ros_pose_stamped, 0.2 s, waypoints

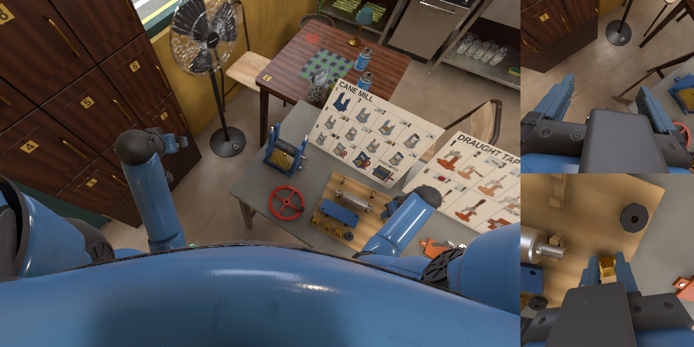R 350 -482 839, 0 0 -100, 4 -100 0, 24. L 445 314 1125, 55 15 -82, 26 -97 0, 94. Base. Camera 91 4 1708, 43 3 -90, 7 -100 0
right_pose: {position: {x: 0.3504, y: -0.4819, z: 0.8392}, orientation: {x: 1.000, y: 0.018, z: 0.001, w: 0.000}}
right_gripper: {position: 0.0245}
left_pose: {position: {x: 0.4448, y: 0.3135, z: 1.1248}, orientation: {x: -0.946, y: -0.125, z: -0.297, w: 0.040}}
left_gripper: {position: 0.0940}
base: {forward: 0.0000, left: 0.0000, turn_left: 0.000}

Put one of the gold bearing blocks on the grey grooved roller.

right_pose: {position: {x: 0.3550, y: -0.4746, z: 0.8629}, orientation: {x: 1.000, y: 0.018, z: 0.002, w: 0.001}}
right_gripper: {position: 0.0000}
left_pose: {position: {x: 0.4455, y: 0.3138, z: 1.1247}, orientation: {x: -0.947, y: -0.124, z: -0.295, w: 0.038}}
base: {forward: 0.0000, left: -0.0001, turn_left: 0.000}
